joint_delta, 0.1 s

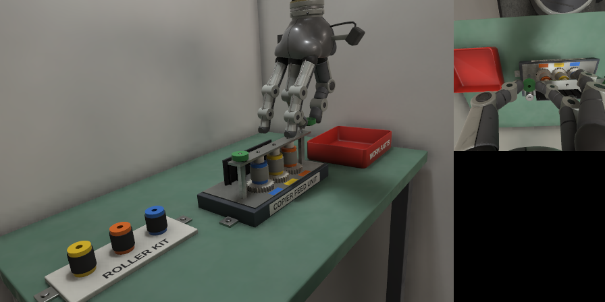R joints 20 31 3 90 -21 69 -132, 622 -179 135, 0 0 -100, -11 99 0, 21, tips 0 -23 176, 30 95 176, 0 21 178, -30 95 176. Torso joints 687. Camera 180 319 276, 79 -54 -30, -58 -81 -9

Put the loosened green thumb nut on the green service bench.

R453480430532545486720485t500511496i500500500m500484493r500500500
